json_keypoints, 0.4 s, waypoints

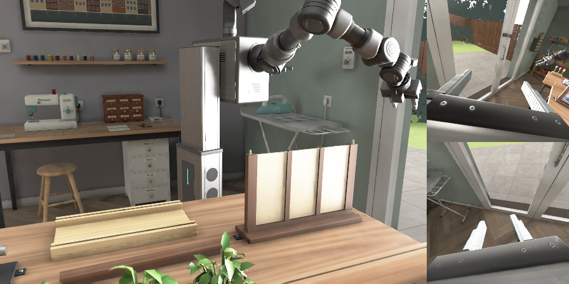R 328 -663 320, 77 17 -62, 21 -98 0, 53. L 445 15 438, 44 -89 -12, -90 -44 -4, 110. Base. Camera -923 -1275 461, 56 80 -22, 82 -57 0
{"right": {"points": [236.0, -682.9, 395.0, 320.2, -627.2, 320.5, 335.6, -699.0, 320.4]}, "left": {"points": [391.9, 121.8, 452.3, 386.8, -13.6, 435.5, 503.3, 43.8, 440.9]}, "base": [0.0, 0.0, 0.000]}

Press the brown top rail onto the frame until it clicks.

{"right": {"points": [233.5, -682.0, 396.2, 317.9, -626.3, 321.8, 333.3, -698.2, 321.8]}, "left": {"points": [389.1, 122.8, 453.1, 384.2, -12.6, 436.4, 500.6, 44.9, 442.0]}, "base": [-102.8, 3.3, -0.068]}
